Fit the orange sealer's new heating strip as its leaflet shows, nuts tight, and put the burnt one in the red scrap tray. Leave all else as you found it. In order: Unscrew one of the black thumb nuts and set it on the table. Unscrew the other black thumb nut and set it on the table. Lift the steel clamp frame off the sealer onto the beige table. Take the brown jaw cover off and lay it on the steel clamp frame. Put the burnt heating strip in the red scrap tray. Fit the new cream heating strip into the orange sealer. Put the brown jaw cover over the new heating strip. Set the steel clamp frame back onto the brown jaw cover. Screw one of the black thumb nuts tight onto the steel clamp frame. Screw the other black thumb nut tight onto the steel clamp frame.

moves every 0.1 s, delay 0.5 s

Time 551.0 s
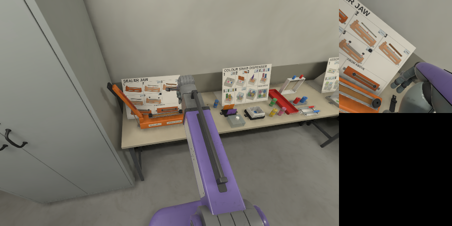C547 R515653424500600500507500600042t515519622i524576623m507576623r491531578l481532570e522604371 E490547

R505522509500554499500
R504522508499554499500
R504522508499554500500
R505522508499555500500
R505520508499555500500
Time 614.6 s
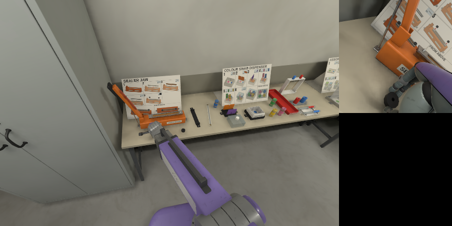C547 R471711399500600499483501599026t515524622i524565623m506565624r493528564l483531556e491652352 E490547

R504448504t500501500r499502506l500500502
R509455510i500501500r500501503l500500502
R518470523t500501500r500501502l500501506
R526486535
R533496544
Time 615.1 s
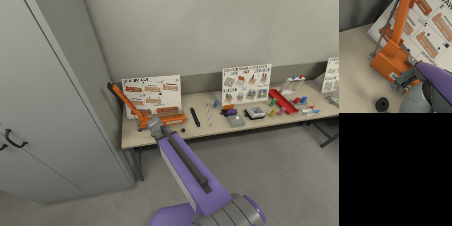C547 R471699399500600499483501599045t515517622i524576623m507577623r492530573l483531564e491644351 E490547

R535498547501500500500
R534499546l500501501
R529500539
R521504528
R513508516
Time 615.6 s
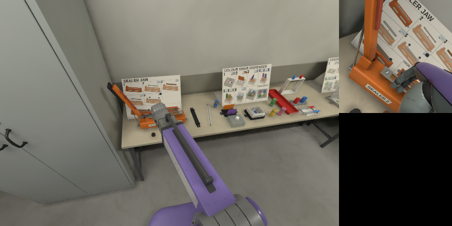C547 R479683409500600499483501598044t515518622i524577623m507577623r491532578l482532570e496630358 E490547

R506507506
hold
hold
hold
hold
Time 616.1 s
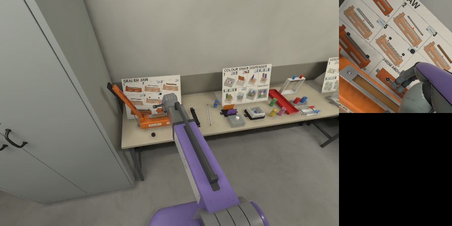C547 R492684428500600499483501598044t515518622i524577623m507577623r491532579l482532570e506631377 E490547

hold
R501506500
R501512500
R501516500
R501514500
R501508500501500501500
hold
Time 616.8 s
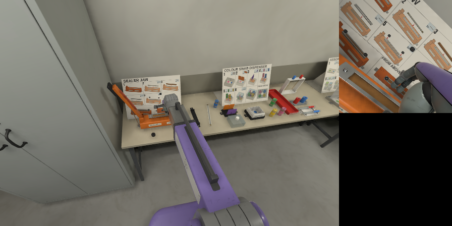C547 R493686429500600500483500599044t515518622i524577623m507577623r491532579l482532570e507632378 E490547

hold
hold
Rt500503500i500497500m500497500
Rt500505500i500495500m500495500
hold
